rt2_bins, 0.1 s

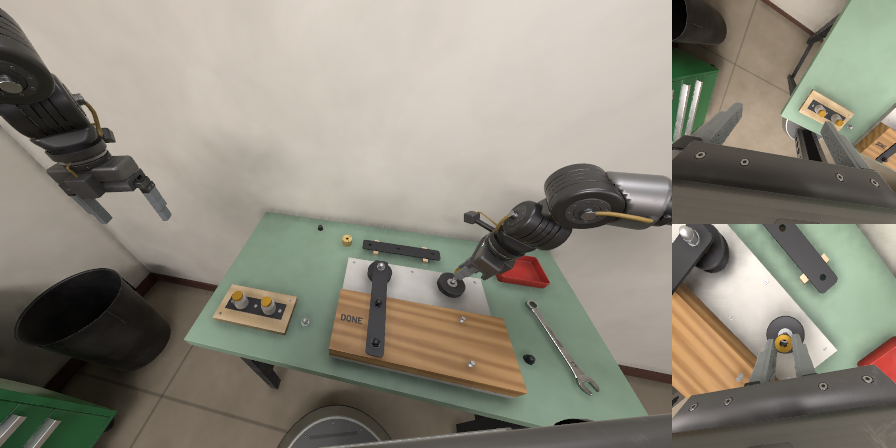R 436 -357 963, 18 18 -97, 70 -72 0, 22. L 505 383 1145, 0 0 -100, 0 -100 0, 110. Base. Camera 132 -6 1455, 71 -5 -70, -7 -100 0

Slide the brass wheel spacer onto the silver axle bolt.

0 128 128 125 128 128 128 223 128 128 128 128 128 128 0 128 128 128
